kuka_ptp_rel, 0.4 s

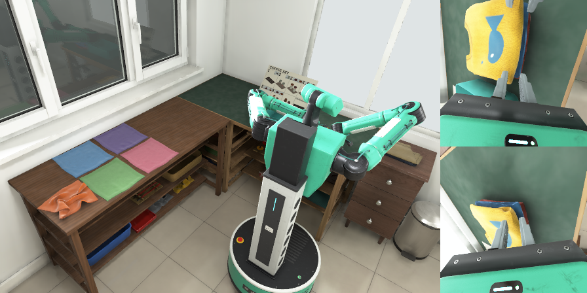R joints 121 20 -126 130 -124 61 34, 510 -49 842, 59 9 -80, -81 6 -59, 22. L joints 86 39 -92 133 48 -81 2, 506 75 840, 57 -20 -80, -81 5 -58, 22. Torso joints 481. Base. Camera -1239 -369 1963, 67 45 -60, 59 -80 5

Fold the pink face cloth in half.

R: PTP_REL {A1 4.56, A2 4.42, A3 2.38, A4 -3.52, A5 21.88, A6 -5.48, A7 -16.77}
L: PTP_REL {A1 3.94, A2 1.14, A3 5.08, A4 -4.12, A5 19.69, A6 -1.13, A7 -6.25}
